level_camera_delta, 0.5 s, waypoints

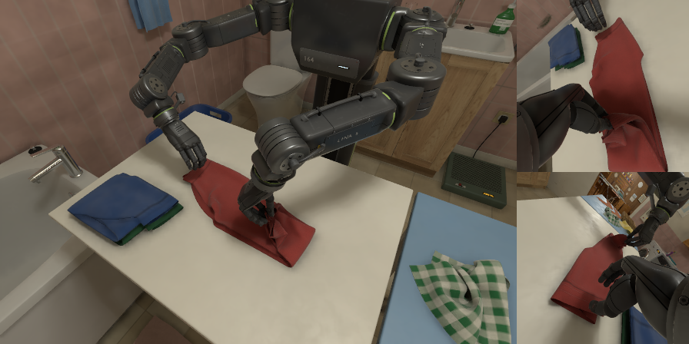R -180 482 531, 6 100 -5, 77 -8 -63, 34, tips 13 16 104, 18 62 105, 4 63 105, -11 63 103, -23 65 91. L 9 463 340, 35 93 -8, 91 -36 -22, 0, tips 11 -31 106, 14 -43 106, 4 -43 105, -10 -38 102, -23 -39 92. Base. Camera 540, -1 71 71, 100 2 0

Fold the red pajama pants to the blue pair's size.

R500500500t500500500i500500500m500500500r500500500l500500500 L476543515498500492500t503478491i502513495m500506497r500500500l500500500 B500500500
